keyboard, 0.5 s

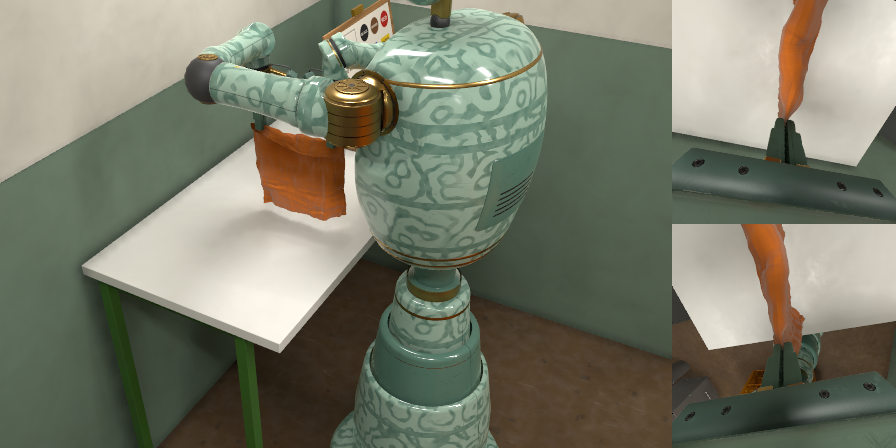R -11 816 1509, -6 99 -13, 47 14 87, 2. L -186 816 1600, 0 100 0, -47 0 -88, 2. Base. Camera 1075, 0 57 82, 100 0 0

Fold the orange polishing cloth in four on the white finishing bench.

R> x2 L> x2 B 17 -63 0.0
